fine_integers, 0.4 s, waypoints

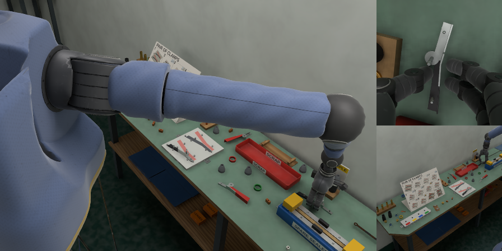R 451 -938 25, 7 -4 -100, -89 45 -8, 18, tips 0 -21 177, 15 20 178, -15 19 179. Base. Camera -581 -576 1163, 77 14 -63, 20 -98 2
45071,-93824,2461,-16176,26476,-1132,1781,0,-2080,17701,1517,1959,17810,-1517,1944,17851,0,0,0

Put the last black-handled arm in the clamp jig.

45078,-93812,2476,-16175,26476,-1131,133,0,-1078,17707,1517,1160,17819,-1517,978,17866,-1,-1,2
